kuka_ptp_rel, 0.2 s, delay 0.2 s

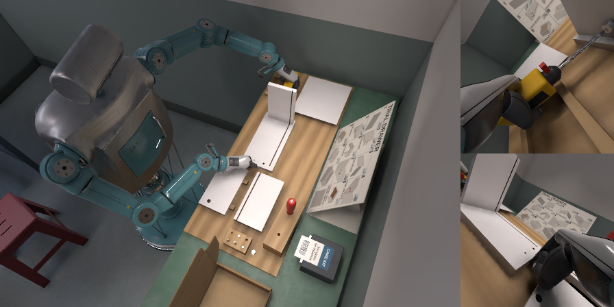R joints 44 -1 -75 82 -14 -50 74, 482 173 28, 28 37 -89, 86 31 40, 0, tips 21 44 80, 18 47 124, 6 43 74. L joints 27 75 -38 68 89 -29 -17, 474 627 28, 3 9 -100, -100 -5 -4, 0, tips 20 -54 100, 21 -53 114, 5 -42 99. Torso joints 305. Base. Camera 800 -371 1172, -32 42 -85, 89 45 -11

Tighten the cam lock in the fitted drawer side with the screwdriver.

R: PTP_REL {A1 0.02, A2 -0.51, A3 0.02, A4 -0.59, A5 -0.12, A6 0.09, A7 0.03}
L: PTP_REL {A1 -0.18, A2 0.28, A3 -0.16, A4 0.66, A5 -0.53, A6 0.22, A7 0.94}
